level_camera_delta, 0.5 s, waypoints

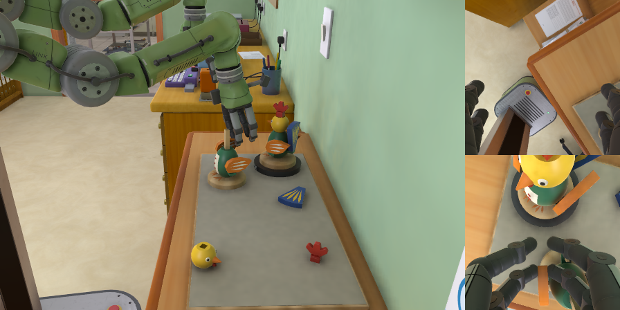R 28 391 921, 20 98 7, 31 1 -95, 10, tips 18 -13 147, 18 13 147, -18 12 147, -18 -12 147. L -100 298 1167, 0 100 0, 85 0 -53, 126, tips 18 74 147, 18 -74 147, -18 -74 147, -18 74 147. Base. Camera 492, 0 43 90, 100 -1 0

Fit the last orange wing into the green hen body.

R502504500500501499499t500500500i500500500m500490496r500510496 L500500500500501500500 B500500500
